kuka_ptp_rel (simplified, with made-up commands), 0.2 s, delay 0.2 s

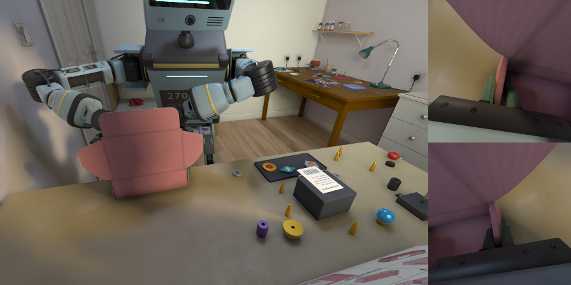R joints 118 56 -103 119 -132 59 -115, 553 -235 29, 54 10 -83, 20 -98 0, 9. L joints 128 4 -113 104 -121 79 -59, 507 -19 32, 54 8 -84, 20 -98 3, 19. Torso joints 331. Base. Camera 1083 19 476, -86 10 -49, 10 99 2

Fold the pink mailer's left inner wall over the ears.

R: PTP_REL {A1 -0.01, A2 0.03, A3 0.00, A4 -0.02, A5 0.01, A6 -0.05, A7 -0.03}
R: GRIP(6.4)
L: PTP_REL {A1 -0.01, A2 0.21, A3 0.22, A4 -0.11, A5 0.30, A6 -0.25, A7 -0.40}
L: GRIP(7.7)
